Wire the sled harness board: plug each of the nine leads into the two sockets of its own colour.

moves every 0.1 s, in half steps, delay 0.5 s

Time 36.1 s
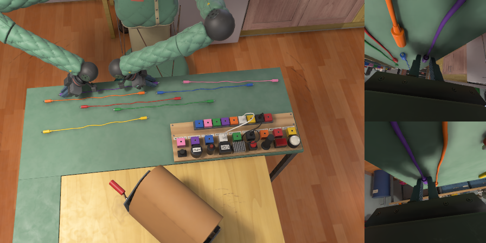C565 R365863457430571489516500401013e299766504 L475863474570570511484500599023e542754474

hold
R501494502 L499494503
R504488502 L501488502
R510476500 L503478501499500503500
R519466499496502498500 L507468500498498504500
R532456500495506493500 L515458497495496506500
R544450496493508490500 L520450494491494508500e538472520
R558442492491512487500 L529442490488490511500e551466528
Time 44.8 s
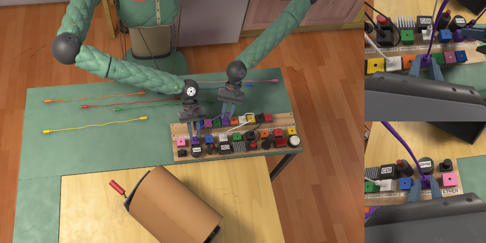C565 R522850395515570430402500478024e396768455 L557850419485570431402500521023e647785550

R475444576508492512500e484458516 L505458543508508490500
R474452574511488516500e485456517 L510464542513510486500
R472464573516484520500e487464516 L512476543517514483500
R469480568519480524500e489474512 L515488543521518478500
R467492562522476528500 L521496544525520473500
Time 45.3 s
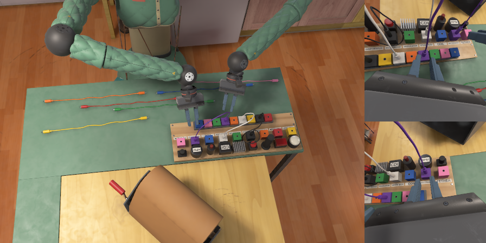C565 R519838408515570431403498477024e392759458 L558840426486571431402501522023e649782556

R468504556526474533500 L522502543526522470500
R467516547527472535500 L525512543529524468500
R466524543526470538500 L528516544530524467500
R465528541527470539500 L528516541530526467500e486472476
R465528541529470538500 L530516543532526466500e486474473
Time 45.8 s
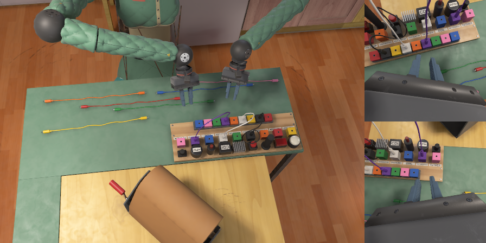C565 R512829427511581442409485462024e385747463 L562834437490582444407512535023e650779563

R464526539529470538500 L532512543532526466500e484476470
R466524538526470538500 L531514542532524466500e484480467
R466524538526470538500 L531514542531524464500e491504465
R463522538529472538500 L531514542529526465500e492512467
R465522537529472538500 L532516539530526467500
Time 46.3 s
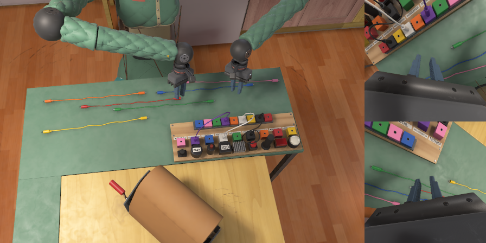C565 R503835439493593465431470434024e385745464 L570839449506595469424525560023e649773561

R465524537526470538500 L532514539532526466500
R463522535525470536500e548518491 L530514540530524467500
R463520535525472536500e548518491 L529514538529524468500
R468518532524474535500e548520491 L528514534527524469500
R471518528522476531500e546518493 L526514531524520471500
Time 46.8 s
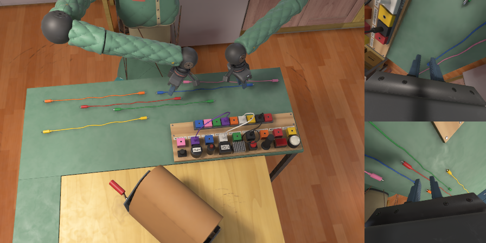C565 R494842449467593484463472411024e392747462 L579843460532594492450524583023e646771556

R476514522518480526500e547500501 L520512525520516476500
R480510521516484520500e551482511 L515508521518514480500
R484504516510488515500e540486509 L511504516513510486500
R488502511507492510500e524504500 L507502514509508492500
R492502506505494507500 L503500508505504494500
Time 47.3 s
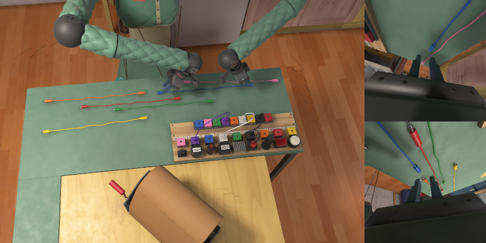C565 R486848457441581492495487401024e402750461 L587848469558581505476511596023e643769550

R495502503 L501500504504502495500
R497498502501498502500 L498498501
hold
hold
hold
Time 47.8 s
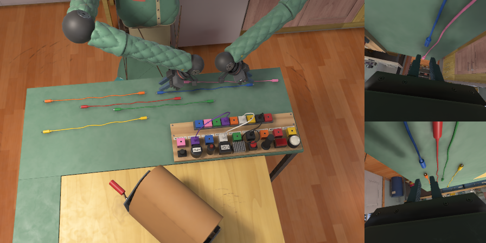C565 R482851461431572493509499400024e410747463 L591851473569572508487501599023e642767547

R498510501 L498508501500502500496
R497524499 L499522498
R496542498500498500500 L501538497500502500500e495514479
R497550499 L501548497e492514474
R497540499 L497540499
R497524502 L497524502
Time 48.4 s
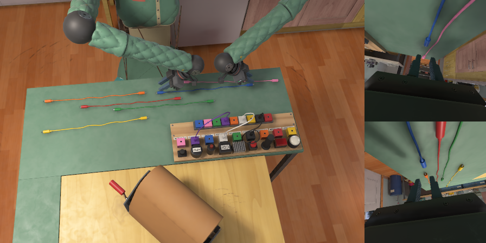C565 R481851461430571493510500401024e411747462 L591851473570570509487500599023e641767546

R498510504 L498508504
hold
hold
R498498501499500498477 L498498501500500500481
hold
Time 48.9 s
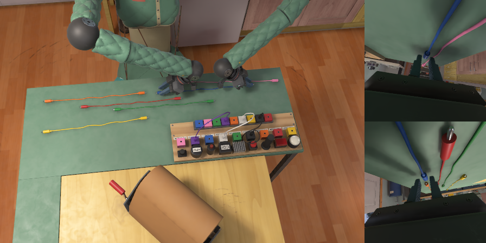C565 R481861460429570492511500401024e413754460 L592861472570570508489500599019e640770543

hold
hold
hold
hold
R498494501 L497492502
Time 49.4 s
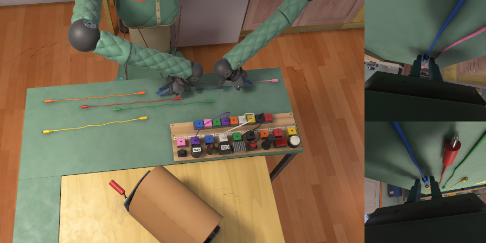C565 R481863461430571492511500401024e414755460 L592863473570571508489500599018e641771542

R500488500 L496486501498500501500
R503476501499502498500 L494476499497500502500
R504464499498504494500e496484505 L491464497496498505500
R509450496495506489500 L483450493493494507500
R515440494491510484500 L477438484489490512500
R522430490489514481500 L471430479485486517500
R529422485486516476500e473468514 L465420473482484523500e497480509
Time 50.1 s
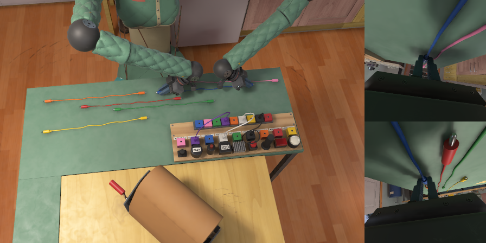C565 R481862460430571492511500401013e413754460 L592862472570571508489500599012e641771543

R534418482484520470500e470464516 L460418467478480525500e496478508
R537416479481524465500 L455414463474478530500e497484507
R538422474478526462500 L452420458471476532500e499490506
R541426472476528458500 L448424453469474536500
R543438470476528458500 L447438452469472536500
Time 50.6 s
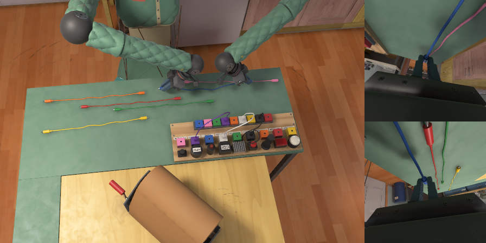C565 R485849459438578493503493400013e407746463 L587848469562578506481507598012e642768547

R544446472476528458500 L447446452469472536500
R543454470476528458500 L450454452469474536500
R543460470476526458500e481496504 L450460452467474537500e502508499
R544468469476528455500e485498503 L448468449467474537500e502508496
R543476470476528455500 L446476447467474537500e502514492
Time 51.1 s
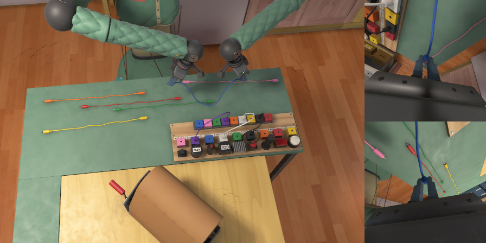C565 R496828452464592487476478406013e396736468 L575828458538593496457521588012e642763550

R542488466476528458500 L446488443467472537500e500520486
R539500461477526460500 L448500439468474534500e498522480
R538512459478524462500 L451514432470476533500e497528471
R534524457479524463500 L452526427473478531500e493526461
R531538454480522468500 L455540421475480527500e486526451
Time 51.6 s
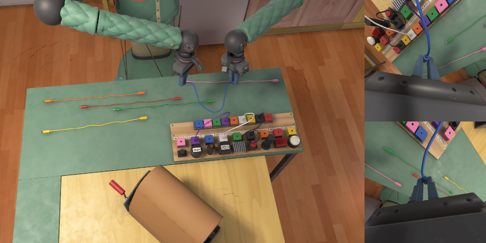C565 R508817444495596472443474422012e389732471 L562816445509596475429524567012e642764551

R527550452483518473500 L460550418477482523500e479528442
R521556454487514477500 L466558419481486518500
R516562457489512481500 L468564422484490516500
R513562462490510485500 L473564433489492512500
R509556467492508488500e522556472 L479558444491494508500e475532447
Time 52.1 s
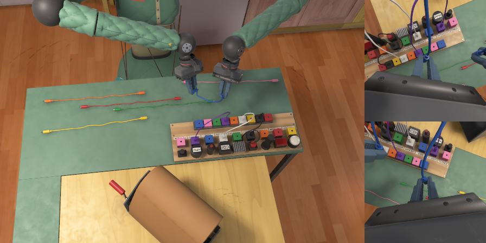C565 R519818433519585451419486443012e388733470 L549818427489585449410513542012e642768546

R506546477495504493500 L483550458493496505500e477526453
R503538483497502495500 L489542466495496503500e479524459
R500526490498502497500 L491528480
R499520496 L494520487497498499500
R499510498 L497510495
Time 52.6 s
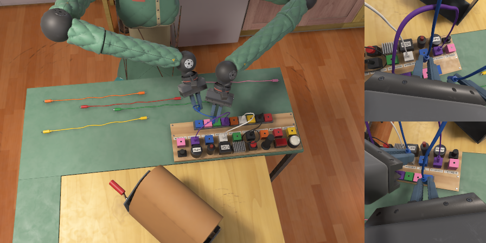C565 R526834420528574439410497456012e392747463 L540833405482574435404502529012e636776532

R498504501 L497504499
hold
L497498502
hold
hold
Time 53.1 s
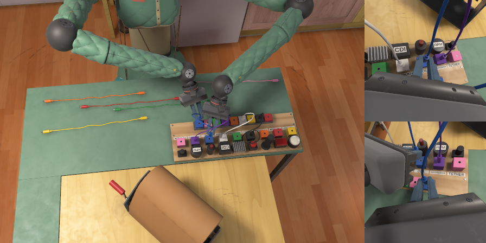C565 R527844415529571436409500458012e395754459 L538844397482571432403500526012e633780525

R497502499497500499500 L498504501498500504500
R499508498 L498510501
R500512500497500499500 L499512503498500504500
R498510501 L498510501
R497510502498500501500 L498512501498500501500
R497512499 L497512502
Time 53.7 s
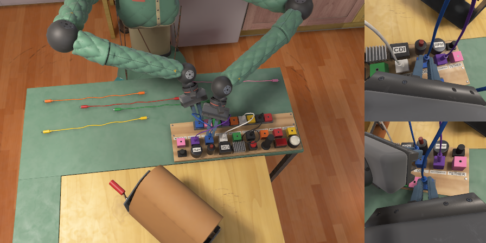C565 R527845415529571436409500458012e395755459 L538845396482571432403500525012e633781524

R499514498e514518493 L498514501
R499518498e514520493 L500520500
R499520498e514522493 L499526498
R498520497 L499528498
R499514496 L499528498
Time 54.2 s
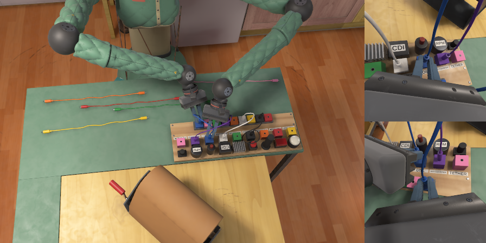C565 R527849415529570435409499458013e396757458 L538849396480569431403497525012e633784525

R498510497
R499506498 L498514501
R497500499 L498506501
R496492501 L497500502
R497488502 L497496502
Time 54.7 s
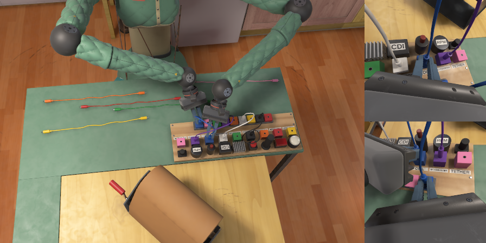C565 R527852415529569434409499458010e397760457 L538851396480568429403498525012e634786524

R497486502 L498494504
L498494504
hold
hold
hold
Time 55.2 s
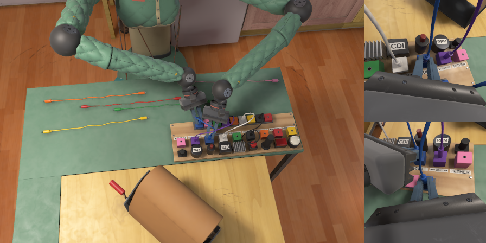C565 R527852415529570435409499458013e397760457 L538851396480568430403498525012e634786524

hold
L497494502500500500511
hold
hold
L498498504
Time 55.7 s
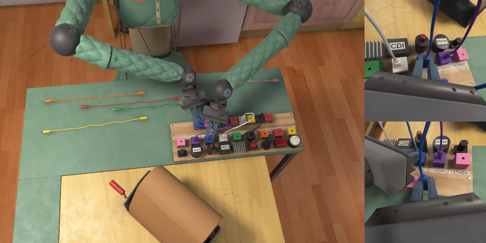C565 R527851414529570434409499458013e396758458 L538851396480569431403498525012e634786524

hold
hold
hold
hold
R494486509
R493470517e501490504
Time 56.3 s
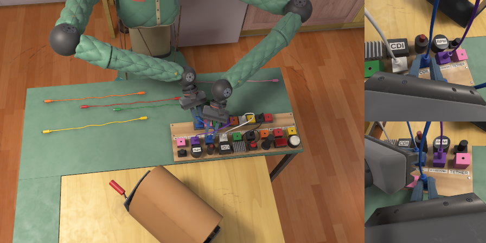C565 R527851415529570434409499458013e396758458 L538850396480569431403498525023e634786525

R489446534e495470511 Le492498491
R484430547501500502500e487458516
R466424553508494512500e474442525
R448432551516486523500
R435464533523478533500
R430502512528474541500
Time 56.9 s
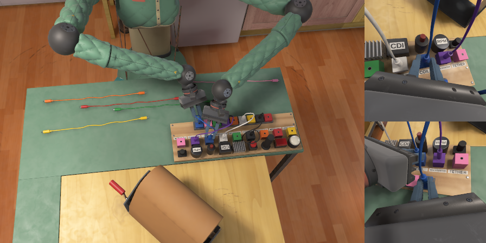C565 R526848416529570434409499459013e395756458 L538851396480569431403497525023e634786525

R428522498531472544500
R429522493529472546500
R429518493528472544500e500514493
R427512492528474544500e506516491
R428506491527474542500e512518489
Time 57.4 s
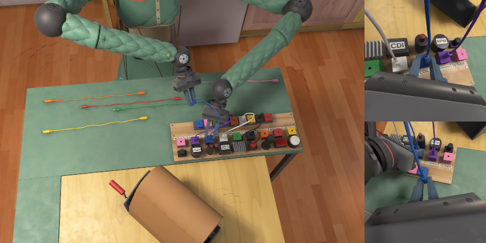C565 R516832428524579444414490450013e386741466 L538850396480569430403498525023e633785524

R426504488528472544500e518520487
R427504485530472543500e524520486
R429506481528474544500e533522484
R428512477528474544500e539526483
R429520474528472544500e545530481
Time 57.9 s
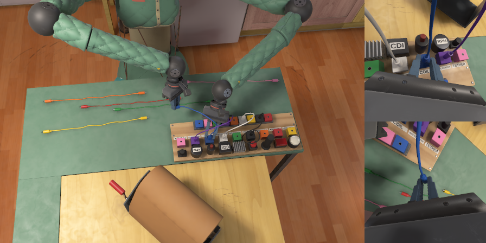C565 R498838426499596471437476426013e382741467 L538851396480569431403497525023e633785525

R428530470528472544500e550536477
R428536467525474543500e553538478
R431546467524474542500
R438554470522476536500
R456560482513484523500
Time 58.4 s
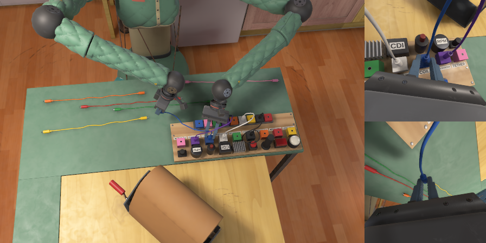C565 R479840421465593492468480407013e386743465 L538851396480569431403497525023e633785525

R471562493504494509500e521548481
R486548500
R494528502
R498512504
R499502503
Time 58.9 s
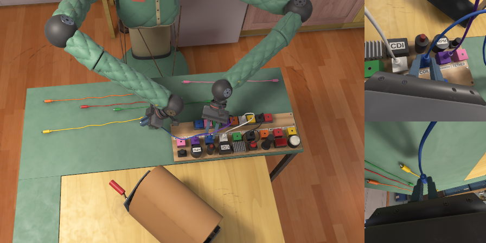C565 R461852413434575501496498400013e395751461 L538851396480569431403497525023e633785525

hold
hold
hold
R498498501500500500511
hold
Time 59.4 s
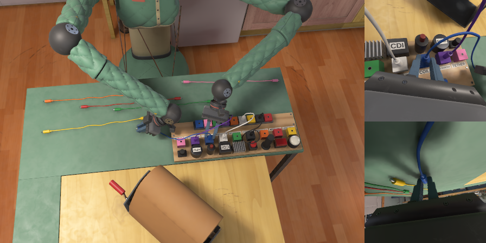C565 R457863412431572501499500400013e396757458 L538851396480569431403497525023e634785525

hold
hold
hold
hold
hold
hold
